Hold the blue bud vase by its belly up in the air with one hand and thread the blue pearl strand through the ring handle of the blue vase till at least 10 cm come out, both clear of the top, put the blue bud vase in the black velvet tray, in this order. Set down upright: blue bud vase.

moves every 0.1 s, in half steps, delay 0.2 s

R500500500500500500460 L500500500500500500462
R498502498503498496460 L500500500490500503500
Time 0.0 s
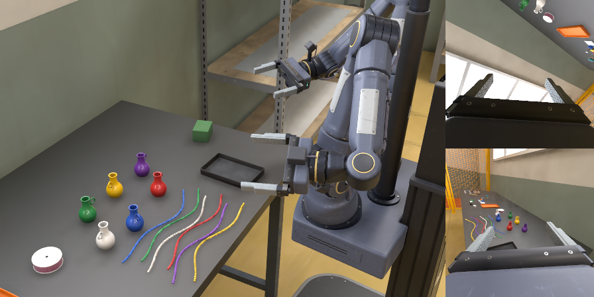C532 R530675626411507455454474585110e629609642 L512656490403507524480540410110e583607538

R495504493507496493460 L500500500473502507500
R491508489509494489460 L502498500452504512500
R486514486512494485460 L502498498433506516500
R479520479514492484460 L500500498421506520500
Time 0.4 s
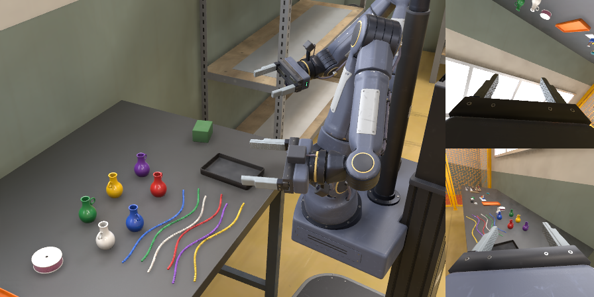C532 R529676626412512453452473583086e630609641 L512656490403507524478528406080e583607538

R474524470514490484460 L500500500412506523500e525506497
R466528465516490482471 L500500500406506524500
R461532463516490482500 L500500500404506522500
R457534460517490480500 L500500500402506524500
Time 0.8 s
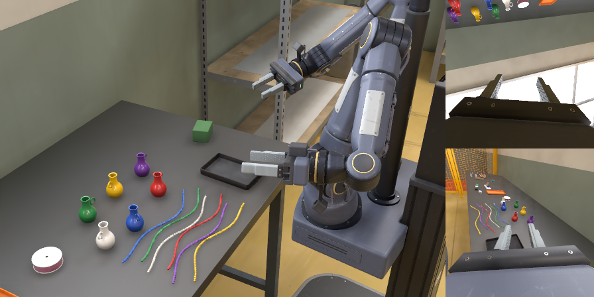C532 R524680621418526450444471577028e627609641 L512656490403506524475468409072e588608537

R459536460514490482500 L502498500404508522500
R457536458514490482500 L502500500404508522500e531512494
R457534458514490482500 L500500498404506524500
R457532460514488482500 L500500500404506524500
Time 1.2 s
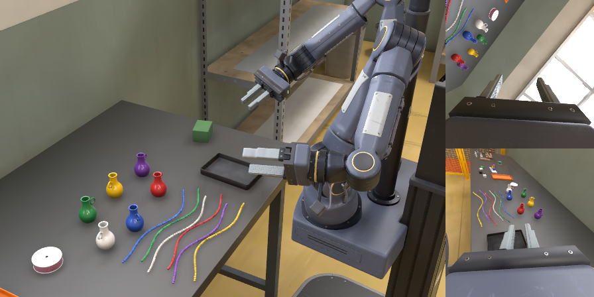C532 R515688612427543448434472569021e617609641 L512656490403507525482413454072e596611536

R459534460516488482500 L502498500402508524500
R459534460514488482500 L502498500404508522500e538522491
R459534458514488482500 L502500500404506524500
R459534460514488482500 L500500500404506524500e536522489
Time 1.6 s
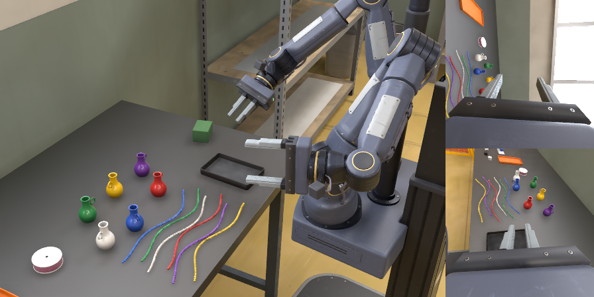C532 R506695604438558448425474560021e603610638 L512656490403507525499402522072e604615534

R459532460514488482500 L502498500404508524500e519512492
R459534460514488482500 L502498500411506521500e504504499
R457534460513488481500 L500500500425504518500e498498502
R459532460513488481500 L496504503443504505500
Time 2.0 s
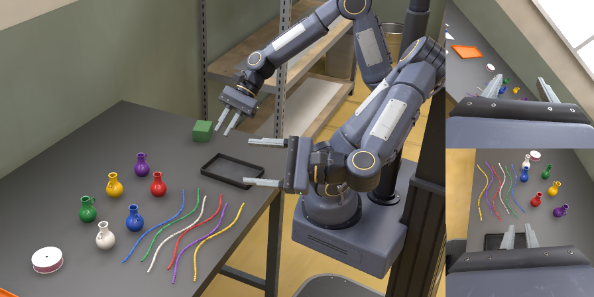C532 R498701597450570449417478552021e589613628 L512656490403507525514433573072e611619532

R461532463513486481500 L491512507459502487500
R464528467513486481500 L482520512471500476500
R466526469513486481500 L471526520474500470500
R473522472512488483500 L458534529474502470500
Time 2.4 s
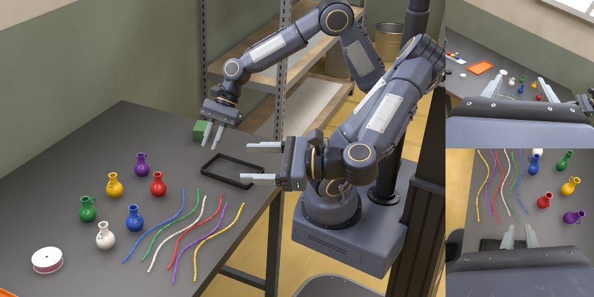C532 R487709587467581452409487540021e575619616 L510657491404517523518473595072e610618535

R482518482510488483500 L447540533476504471500
R490512487508490485500 L440544539476504471500
R493508491508492489500 L438544542475504473500
R497504496505494493500 L438544544475506473500
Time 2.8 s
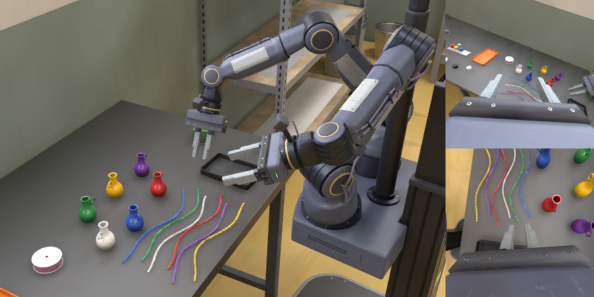C532 R482714582483589457405497531021e564628607 L500665497411541519516488598072e603614539

L438544542476508471500e439476500
L436544542476508469500e430476499
L438544542478508471500e426478496
L438544542480510471500e420480494
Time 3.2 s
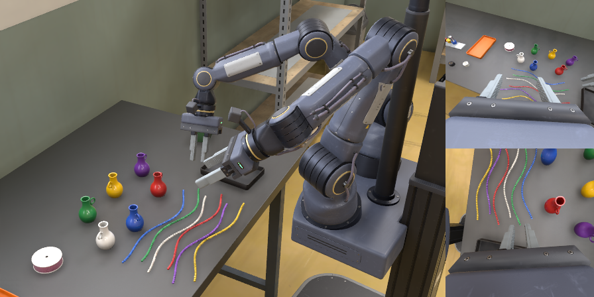C532 R481715581489591459404500528021e561632605 L486675506423562514519502598072e593610540

L438544542480510469500
L438544542480512469500
L440542543480512469500
L447536537484512472500e415496469
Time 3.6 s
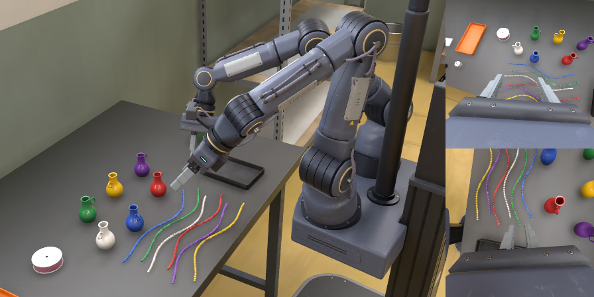C532 R481715581488591459404500528021e561632605 L472685514440579507528513595072e576606539

L460528531489510478500e433500455
L468522526490508483500e445504444
L471520524492508483500e445510440
L478516517494506487500e454512448
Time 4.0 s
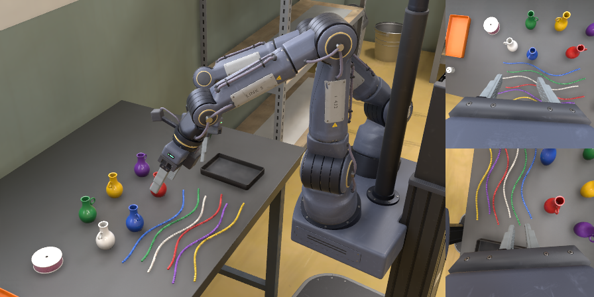C532 R481715581488591459404500528021e561632605 L462693522456590502538517591072e558605533

L486510512497504492500e469510458
L493500509e481508457
R504498501 L497488506500502498500e492516424
L497490506498502498500e484530389
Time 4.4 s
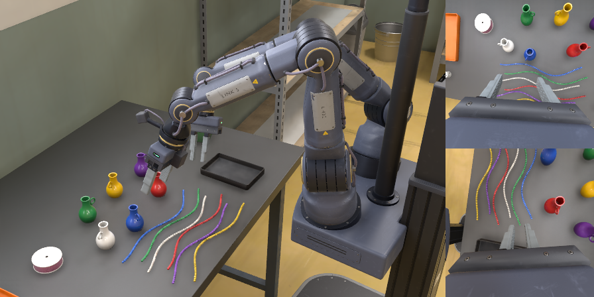C532 R481715581488591459404500528021e561632605 L457696525464593500543517589072e549607522

L493508507497504496500e461546384
L489518509495504493500e450544417
L489514509495502493500
L491506509497502496500
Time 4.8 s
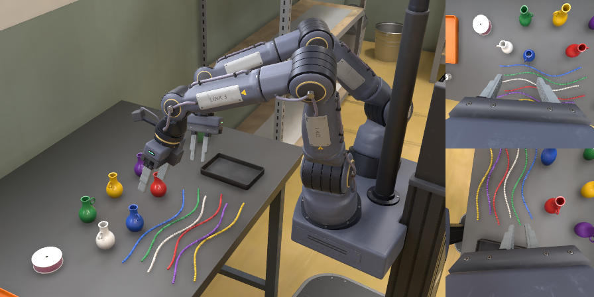C532 R481715581488591459404500528021e561632605 L455697526467594499545517588072e545612503

L493504507499502496500
L493504507499502494500
L489508509497504494500
L471518520494508485500
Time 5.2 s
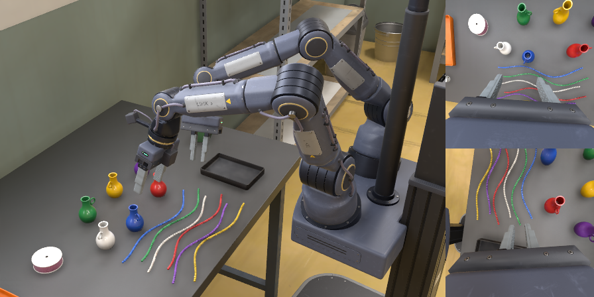C532 R481715581488590459404500528021e561632605 L452699528471596497547517587072e537618495

L451530532489512474500
L444542539488514466500
L453546538488516466500
L470546528490516466500
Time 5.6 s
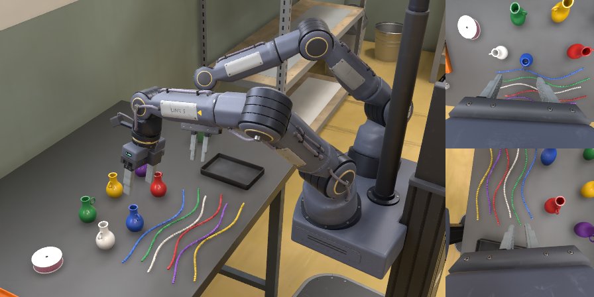C532 R481715581488591459404500528021e561632605 L445704532485599493555514582072e521629492

L486544516492516467500
L497534506493512473500e445556531
L504522501495510479500e463542521
L504510501498506488500
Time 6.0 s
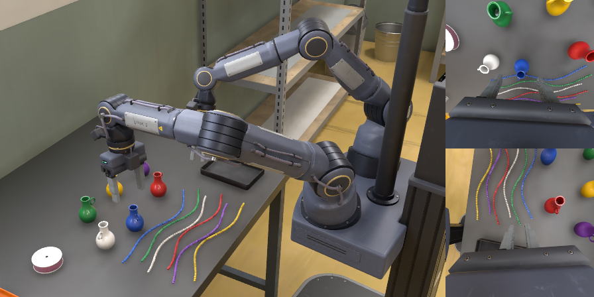C532 R481715581488590459404500528021e561632605 L439713537506599488565505576072e499645500

hold
L504498501500500500500
hold
hold
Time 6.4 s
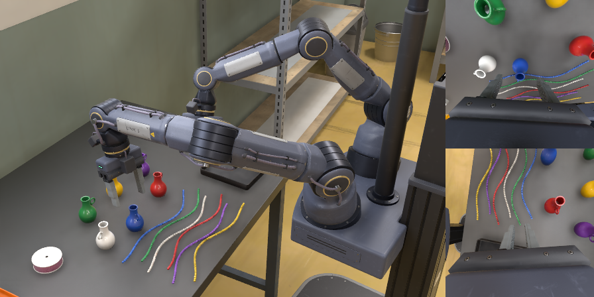C532 R481715581488591459404500528021e561632605 L439716538516598485569500573072e495651503

hold
R504498501 L502496500
R506496501 L504494501
hold
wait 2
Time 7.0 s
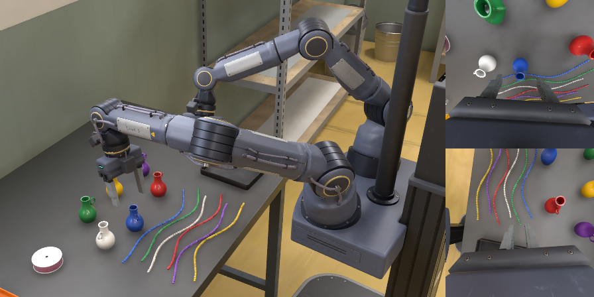C532 R481715581488591459404500528021e561631605 L439716538516598485569500573072e495651503

L504506499500502500500
L504516499500504500500
L506534497500506500500
L508548497500508500500
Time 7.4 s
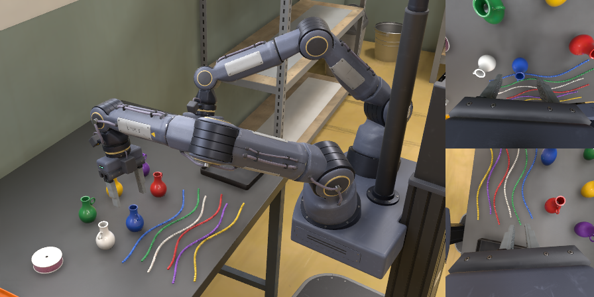C532 R482714581488591459404500528021e561631605 L439717537516598485569500572072e495651503

L511560495
L509562495
L507556495e491530489
R502498500 L506542497
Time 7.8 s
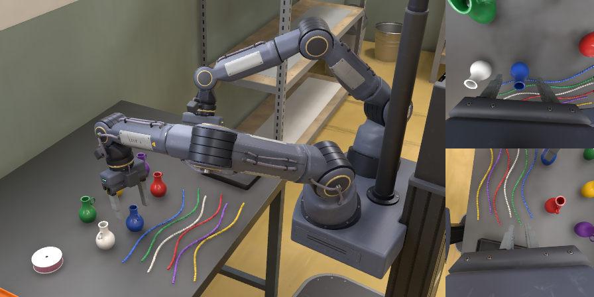C532 R482714581488591459404500528021e561631605 L440726537516598484572500569072e494653501

L504530499
L504518499
L504510501
hold
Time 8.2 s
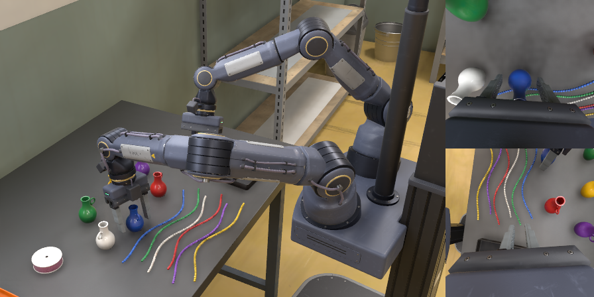C532 R481714581488591459404500528021e561631605 L441736536515598484572500569072e493658499

hold
L502496500500502502491
hold
L502496500500500500500
L502498500
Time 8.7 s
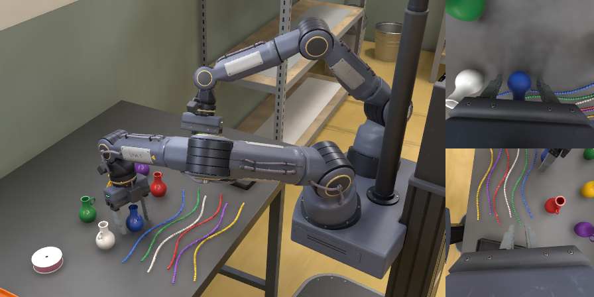C532 R481714581488591459404500528021e561631605 L441737536515598484572500569072e493658499

hold
L502498500500500500491
hold
L504498501500500500491
